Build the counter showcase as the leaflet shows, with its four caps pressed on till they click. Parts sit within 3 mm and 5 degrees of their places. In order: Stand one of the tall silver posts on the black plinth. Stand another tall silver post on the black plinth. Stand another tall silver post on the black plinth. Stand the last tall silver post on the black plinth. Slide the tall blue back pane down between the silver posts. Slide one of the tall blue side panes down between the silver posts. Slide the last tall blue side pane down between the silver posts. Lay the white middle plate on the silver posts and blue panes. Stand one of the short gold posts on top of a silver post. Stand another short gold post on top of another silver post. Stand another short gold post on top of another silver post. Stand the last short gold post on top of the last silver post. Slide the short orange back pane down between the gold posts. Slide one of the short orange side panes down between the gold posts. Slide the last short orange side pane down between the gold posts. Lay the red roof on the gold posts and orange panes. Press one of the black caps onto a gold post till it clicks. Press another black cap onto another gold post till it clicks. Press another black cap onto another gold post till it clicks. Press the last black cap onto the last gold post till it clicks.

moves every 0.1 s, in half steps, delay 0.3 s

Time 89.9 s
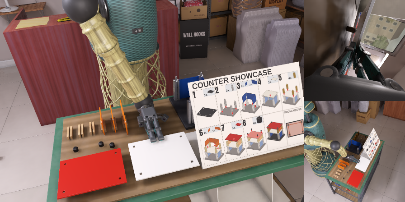C534 R492664428525509404501400491005e436549468

R500428500e476440518
R500428500e480440521
R502428500e480442523
R502430500e477442524
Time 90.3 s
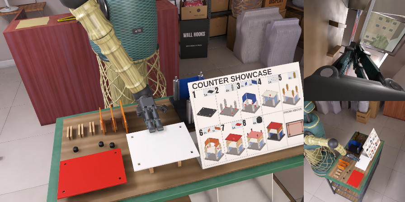C534 R492653428525509404501400491005e432538471

R500430500e477442526
R500430500e475444528
R500428500e474444530
R502426500e474444532
